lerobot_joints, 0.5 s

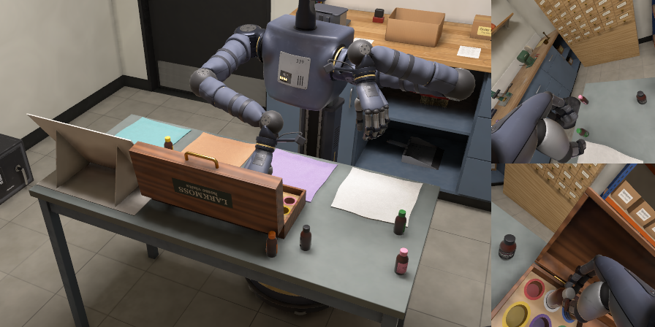R joints 85 -4 -94 78 -131 76 -101, 554 156 919, 0 0 -100, 98 18 0, 12, tips 15 30 124, 23 58 125, 6 56 125, -10 43 56, -22 42 51. L joints 137 83 -104 138 80 -115 94, 360 378 1122, 0 0 -100, -65 -76 0, 36, tips 15 -22 125, 21 -73 125, 4 -73 125, -13 -73 122, -28 -74 110. Torso joints 675. Base. Camera 1613 859 1885, -67 -49 -56, -58 82 -1
{"right_j1.pos": 84.5, "right_j2.pos": -4.2, "right_j3.pos": -94.4, "right_j4.pos": 78.3, "right_j5.pos": -130.9, "right_j6.pos": 75.6, "right_j7.pos": -100.8, "right_grip.pos": 13, "right_thumb_x.pos": 14.9, "right_thumb_y.pos": 29.8, "right_thumb_z.pos": 124.4, "right_index_x.pos": 23.2, "right_index_y.pos": 57.6, "right_index_z.pos": 125.4, "right_middle_x.pos": 5.9, "right_middle_y.pos": 56.1, "right_middle_z.pos": 125.0, "right_ring_x.pos": -10.2, "right_ring_y.pos": 42.8, "right_ring_z.pos": 55.8, "right_little_x.pos": -21.7, "right_little_y.pos": 41.5, "right_little_z.pos": 51.2, "left_j1.pos": 137.2, "left_j2.pos": 82.9, "left_j3.pos": -103.9, "left_j4.pos": 137.9, "left_j5.pos": 80.1, "left_j6.pos": -114.7, "left_j7.pos": 94.0, "left_grip.pos": 38, "left_thumb_x.pos": 15.1, "left_thumb_y.pos": -21.5, "left_thumb_z.pos": 124.7, "left_index_x.pos": 21.2, "left_index_y.pos": -72.5, "left_index_z.pos": 125.4, "left_middle_x.pos": 4.4, "left_middle_y.pos": -72.7, "left_middle_z.pos": 125.5, "left_ring_x.pos": -12.8, "left_ring_y.pos": -72.6, "left_ring_z.pos": 121.7, "left_little_x.pos": -27.9, "left_little_y.pos": -74.4, "left_little_z.pos": 109.6, "t1.pos": 675.1, "forward.pos": 0.0, "left.pos": 0.0, "turn_left.pos": 0.0}

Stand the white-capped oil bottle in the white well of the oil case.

{"right_j1.pos": 81.1, "right_j2.pos": -4.2, "right_j3.pos": -93.9, "right_j4.pos": 77.5, "right_j5.pos": -134.3, "right_j6.pos": 75.4, "right_j7.pos": -101.1, "right_grip.pos": 0, "right_thumb_x.pos": 17.8, "right_thumb_y.pos": 47.0, "right_thumb_z.pos": 119.2, "right_index_x.pos": 20.9, "right_index_y.pos": 44.9, "right_index_z.pos": 120.3, "right_middle_x.pos": 5.9, "right_middle_y.pos": 52.1, "right_middle_z.pos": 124.0, "right_ring_x.pos": -10.6, "right_ring_y.pos": 42.3, "right_ring_z.pos": 56.2, "right_little_x.pos": -21.2, "right_little_y.pos": 41.5, "right_little_z.pos": 51.3, "left_j1.pos": 137.2, "left_j2.pos": 82.9, "left_j3.pos": -104.0, "left_j4.pos": 138.0, "left_j5.pos": 80.1, "left_j6.pos": -114.7, "left_j7.pos": 94.1, "left_grip.pos": 38, "left_thumb_x.pos": 14.9, "left_thumb_y.pos": -20.8, "left_thumb_z.pos": 124.7, "left_index_x.pos": 21.2, "left_index_y.pos": -72.6, "left_index_z.pos": 125.4, "left_middle_x.pos": 4.4, "left_middle_y.pos": -72.8, "left_middle_z.pos": 125.5, "left_ring_x.pos": -12.8, "left_ring_y.pos": -73.2, "left_ring_z.pos": 121.6, "left_little_x.pos": -27.8, "left_little_y.pos": -74.6, "left_little_z.pos": 109.6, "t1.pos": 675.2, "forward.pos": 0.0, "left.pos": 0.0, "turn_left.pos": 0.0}
